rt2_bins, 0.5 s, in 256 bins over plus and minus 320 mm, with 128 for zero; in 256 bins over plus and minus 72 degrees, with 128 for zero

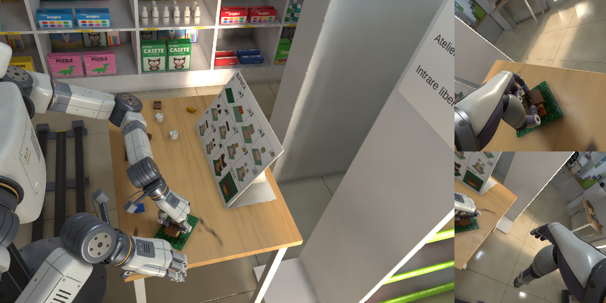R 390 -345 267, 0 0 -100, 100 0 0, 96, tips 15 -12 123, 21 106 124, 4 106 125, -13 107 122, -28 104 102. L 478 -116 36, 2 0 -100, -80 60 -2, 16, tips 18 -25 107, 18 -67 108, 6 -45 62, -10 -43 55, -22 -42 50. Base. Camera 364 -708 1035, 26 64 -72, 96 -25 12

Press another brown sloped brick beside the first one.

0 128 128 128 128 128 128 0 128 128 128 128 128 128 128 128 128 128 128 128 128 128 128 128 128 128 128 128 128 193 128 132 129 128 123 129 128 128 128 128 128 128 128 128 128 128 128 128
